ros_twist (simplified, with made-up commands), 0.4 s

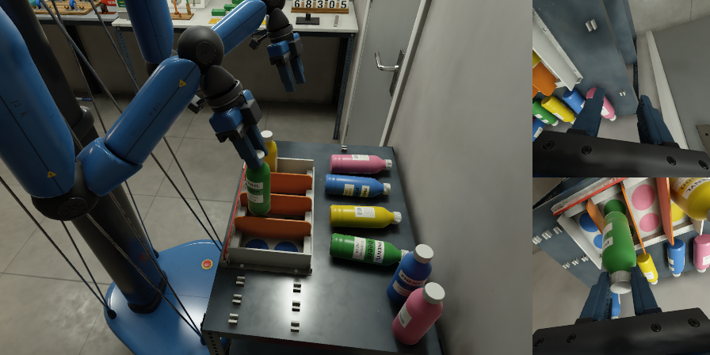R 358 -65 1086, 39 -9 -92, 22 97 0, 28. L 417 302 1051, 32 -18 -93, 47 88 -1, 46. Base. Camera 442 -555 1517, -9 71 -70, 99 12 -2

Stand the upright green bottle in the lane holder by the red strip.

right_twist: {linear: {x: 0.001, y: 0.001, z: -0.072}, angular: {x: 0.00, y: 0.00, z: -0.71}}
right_gripper: {position: 0.000}
left_twist: {linear: {x: 0.000, y: 0.000, z: 0.000}, angular: {x: 0.00, y: 0.00, z: 0.00}}
left_gripper: {position: 0.046}
cmd_vel: {linear: {x: 0.000, y: 0.000}, angular: {z: 0.000}}
